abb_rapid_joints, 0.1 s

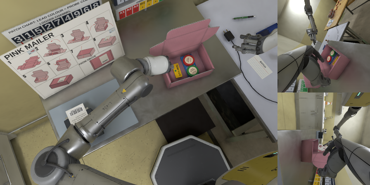R joints 22 77 -59 105 -8 36 -2, 530 -259 146, 69 50 -52, -47 86 20, 31, tips 13 18 134, 17 84 135, 7 47 80, -11 43 72. L joints 43 57 -57 122 79 -41 -48, 553 91 137, 36 -24 -90, 24 96 -16, 39, tips 12 -12 134, 16 -88 136, 7 -47 80, -11 -44 71. Torso joints 884. Base. Camera 260 298 975, 26 -10 -96, -37 -93 0
T_ROB_R: MoveAbsJ [21.6,76.8,-59.2,105.2,-8.1,36.2,-2.3], vmax, fine, tool0;
T_ROB_R: g_MoveTo 31.5;
T_ROB_R: Set_thumb [13.2,17.9,133.8];
T_ROB_R: Set_index [16.6,83.9,135.3];
T_ROB_R: Set_middle [6.5,47.2,80.3];
T_ROB_R: Set_ring [-10.6,43.5,71.5];
T_ROB_L: MoveAbsJ [42.6,56.7,-56.6,122.3,79.0,-40.7,-48.4], vmax, fine, tool0;
T_ROB_L: g_MoveTo 39.1;
T_ROB_L: Set_thumb [12.3,-12.5,133.9];
T_ROB_L: Set_index [16.5,-88.4,135.6];
T_ROB_L: Set_middle [7.0,-47.1,80.0];
T_ROB_L: Set_ring [-11.1,-43.5,71.5];
Set_torso [884.0];
Set_base [0.0,0.0,0.0];

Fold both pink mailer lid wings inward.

T_ROB_R: MoveAbsJ [21.7,76.7,-59.3,105.3,-8.2,36.0,-2.2], vmax, fine, tool0;
T_ROB_R: g_MoveTo 31.6;
T_ROB_R: Set_thumb [13.4,17.7,133.8];
T_ROB_R: Set_middle [6.5,47.3,80.7];
T_ROB_R: Set_ring [-10.6,43.5,71.6];
T_ROB_L: MoveAbsJ [39.4,58.3,-55.2,122.6,81.9,-34.6,-60.9], vmax, fine, tool0;
T_ROB_L: g_MoveTo 32.9;
T_ROB_L: Set_thumb [12.3,-14.9,133.9];
T_ROB_L: Set_index [16.5,-84.6,135.6];
T_ROB_L: Set_middle [7.0,-47.1,80.1];
T_ROB_L: Set_ring [-11.2,-43.5,70.8];
Set_base [0.0,-0.1,0.0];
